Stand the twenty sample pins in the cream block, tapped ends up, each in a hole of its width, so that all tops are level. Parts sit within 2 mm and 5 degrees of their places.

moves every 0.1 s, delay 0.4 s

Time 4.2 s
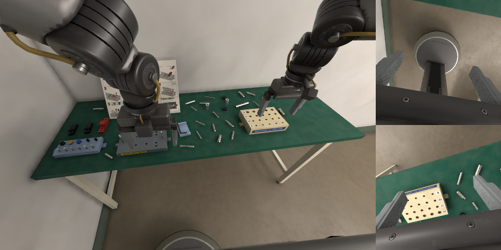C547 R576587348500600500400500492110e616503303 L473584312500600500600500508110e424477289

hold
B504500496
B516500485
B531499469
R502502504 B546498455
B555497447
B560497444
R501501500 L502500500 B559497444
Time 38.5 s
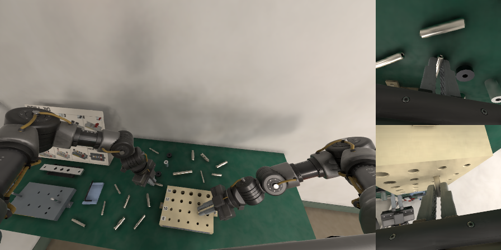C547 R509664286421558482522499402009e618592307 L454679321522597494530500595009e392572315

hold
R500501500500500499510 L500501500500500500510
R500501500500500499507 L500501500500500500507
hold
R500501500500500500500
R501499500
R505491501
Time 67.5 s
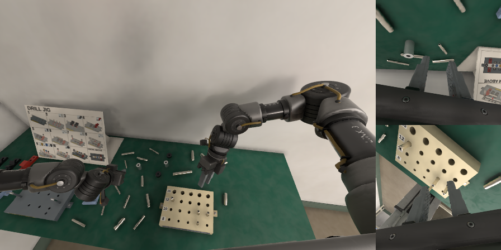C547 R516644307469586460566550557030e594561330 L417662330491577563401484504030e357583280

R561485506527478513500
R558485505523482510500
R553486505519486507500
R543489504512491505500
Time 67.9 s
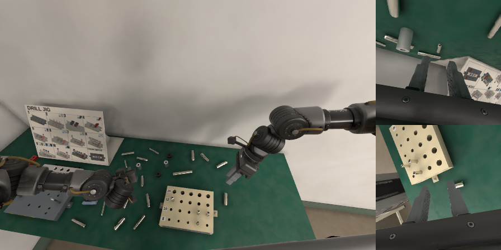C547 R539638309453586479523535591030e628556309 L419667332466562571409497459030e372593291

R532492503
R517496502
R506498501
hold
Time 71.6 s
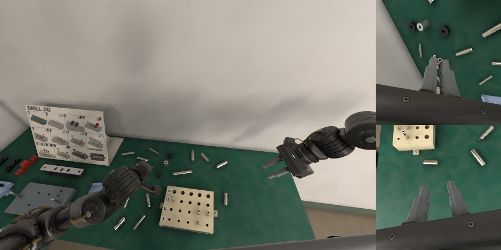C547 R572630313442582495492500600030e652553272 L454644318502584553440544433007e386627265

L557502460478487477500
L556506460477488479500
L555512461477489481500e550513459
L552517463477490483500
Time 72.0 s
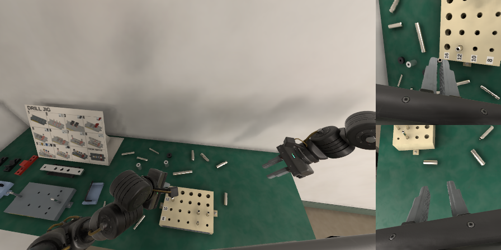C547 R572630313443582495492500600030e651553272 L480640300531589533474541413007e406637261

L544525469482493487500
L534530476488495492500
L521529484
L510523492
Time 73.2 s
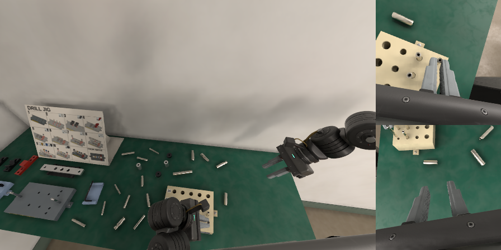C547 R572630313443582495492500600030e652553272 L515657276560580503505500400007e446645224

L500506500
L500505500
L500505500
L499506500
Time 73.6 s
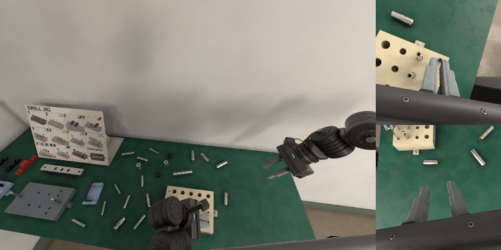C547 R572630313442582495492500600030e652553272 L515658276560580502505499400007e447645224

L499506500
L500506500
L500506500500500501500e502500501
L500506500e501500503
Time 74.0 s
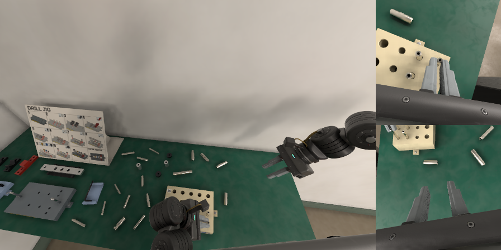C547 R572630313442582495492500600030e652553272 L515660276560580502505499400007e449644222

L499505501e500500504
Le501500501
hold
hold
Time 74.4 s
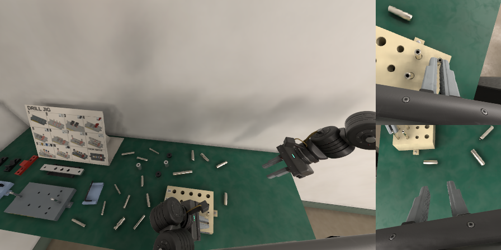C547 R572630313442582495492500600030e651553272 L515663276560580502505499400007e451644220

hold
L500500500
hold
hold
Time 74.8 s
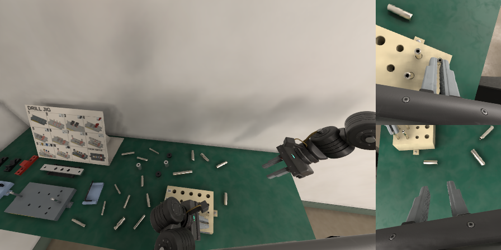C547 R572630313442582495492500600030e651553272 L515664276560580502505499400007e451644220

hold
L500500500500500500510
L500500500500500500507
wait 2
L499494501
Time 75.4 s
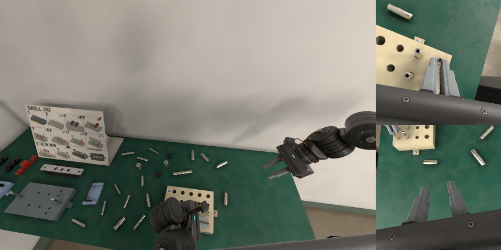C547 R572630313442582495492500600030e652553272 L515664276560580502505499400007e451644221

L498479501
L496471506503502501500
L494476517510507506500
L494483534520513510500
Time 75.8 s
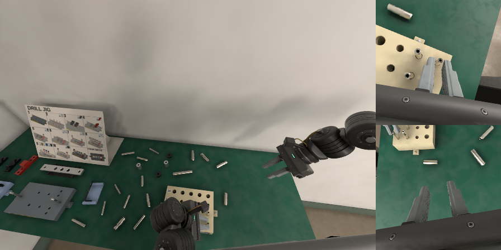C547 R572630313442582495492500600030e652553272 L515663276560580502505499400014e451644220

L495484551530519515500e476494571
L497480561536523518522
L500476566539526519500
L505474564538527518500
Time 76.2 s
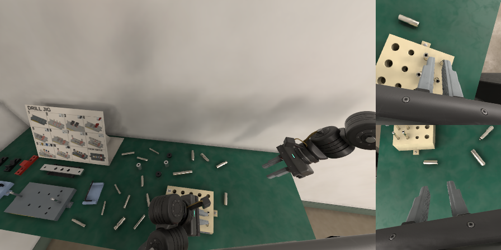C547 R572630313443582495492500600030e652553272 L514654281555583506499508400014e442646233

L510474559537529517500
L516475554537530517500
L520478549537532517500
L524483543535533516500
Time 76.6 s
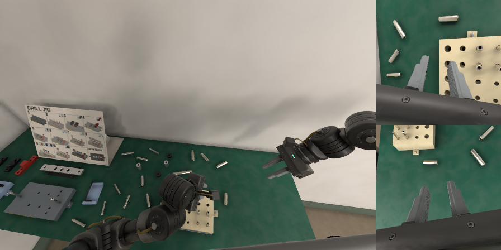C547 R572630313443582495492500600030e652553272 L513646304540585533462548421036e433641261

L525491536533535516500
L525500529532536517500
L522512520530537517500
L518524514527538517500e514508472
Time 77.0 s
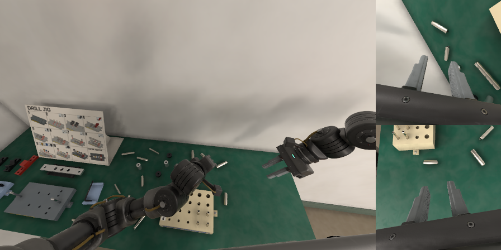C547 R572630313443582495492500600030e651553272 L518638323539575554429562466036e434635276

L511540508523540518500
L504550503519540518500
L494555500513536517500
L489551498508530514500e477492524
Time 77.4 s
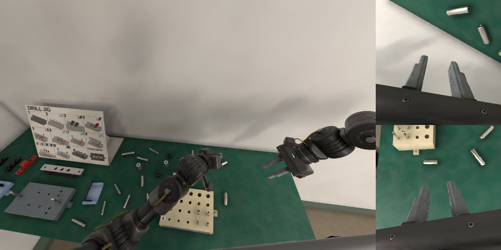C547 R572630313442582495492500600030e651553273 L529638337554559560416539537036e443640263

L488540497505521511500
L491527497502513507500
L494514498501506504500
L498504500500502501500
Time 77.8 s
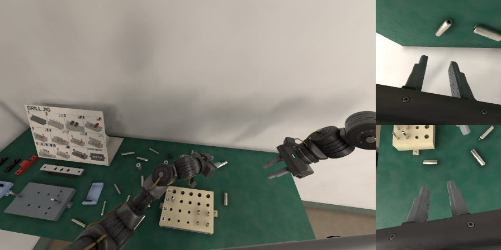C547 R572630313443582495492500600030e652553272 L530657338566561544440507580036e439639265

hold
hold
L512511504499500499492
L523521510e512493514
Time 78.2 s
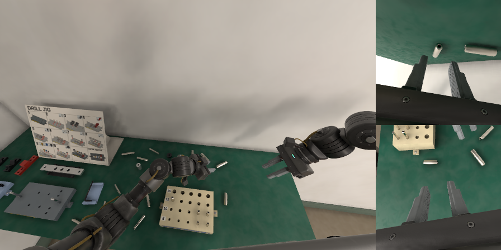C547 R572630313442582495492500600030e651553272 L527666337567566535454499589036e434637271

L527525512e512489521
L521521512e509488521
L515515508e508490515
L509510505e505493511
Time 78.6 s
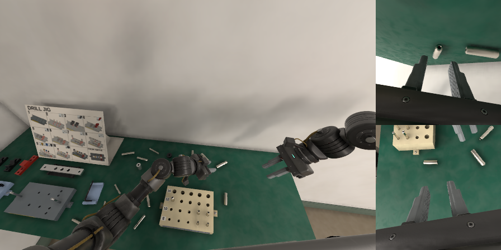C547 R572630313443582495492500600030e652553272 L530669338567566534454501589036e435637271

L504505502e501495508
L502502501500499500472e498497506
hold
L500500500500500500500
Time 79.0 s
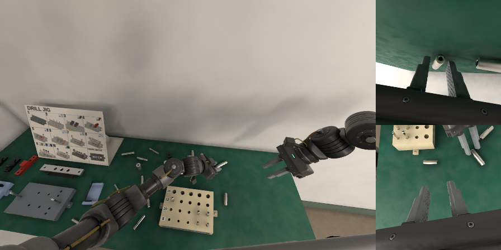C547 R572630313442582495492500600030e651553272 L537676342567566534454501589028e439633279

hold
hold
hold
L498487497499499500500
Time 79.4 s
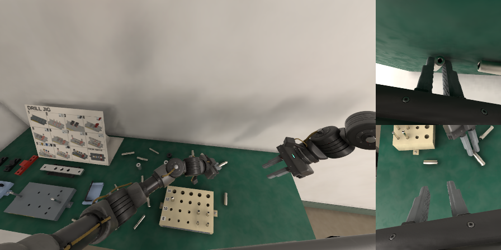C547 R572630313442582495492500600030e652553272 L538677343567565534454501589015e439631281

L496472493494497500500
L493460484479492498500
L490457476465487496500
L488462473459483498500
L488470473458482501500
L490478475460482503500e512473533
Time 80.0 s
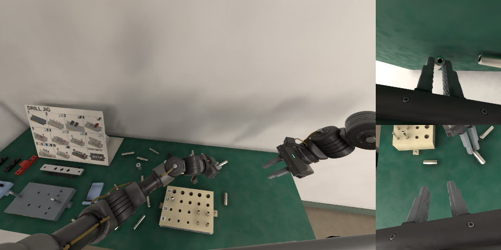C547 R572630313442582495492500600030e651553272 L538674342567566534453502588015e438631282

L490483477463483505500e487462547
L488486478465483507500e476456551
L485488475462481510500e478452547
L485488471458478514500e486450542
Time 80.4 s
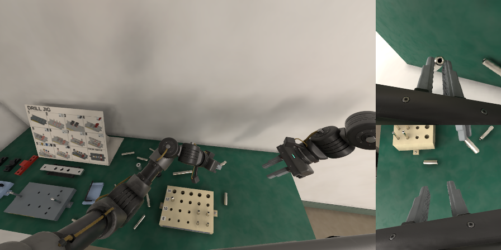C547 R572630313442582495492500600030e652553272 L533658332564576512437544564015e446628286

L484489469457476518500e494452535
L483490469456474523500e501456528
L483494470460476525500e506463521
L485498472465479525500e510471515
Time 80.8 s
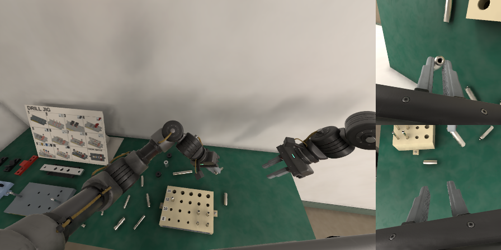C547 R572630313443582495492500600030e652553272 L529652323558581488422559519015e440613303

L487504477474484520500e508482509
L491509483484490513500e504491504
L494509490493496506500e501498501
Le500499501
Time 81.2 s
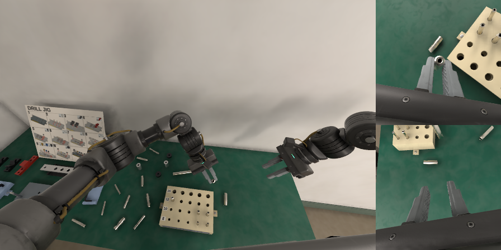C547 R572630313442582495492500600030e651554272 L524649312546580462412535469015e439596314

L499501499
hold
hold
L500500500
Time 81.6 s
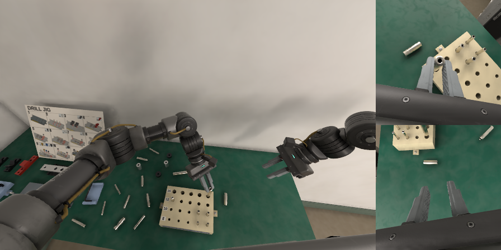C547 R572630313442582495492500600030e651553272 L519652304536576445416501446015e441591316

L500502500499500500500
L500504500e501497501
L500506500e500495502
L500506500e499495502
L500506500e500497501
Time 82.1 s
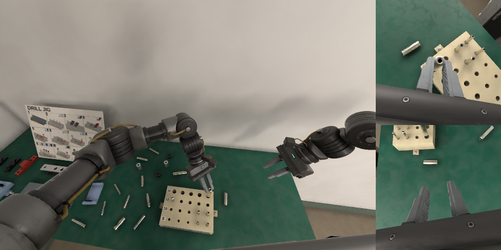C547 R572630313442582495492500600030e651553272 L519652303536576445416500446015e440591317

L499505500e500497502
L499505500e500497502
L500505500e500497501
L500506500e501497501
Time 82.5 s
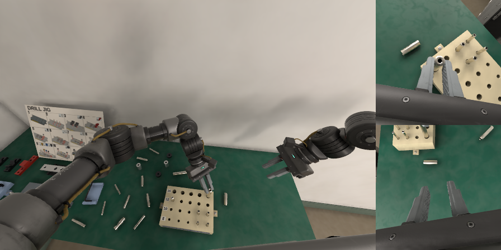C547 R572630313442582495492500600030e651553272 L519654303535575444416500446015e441590317

L500505500e501497501
L500506500e500498501
L500505500e500498501
L500506500e501500500
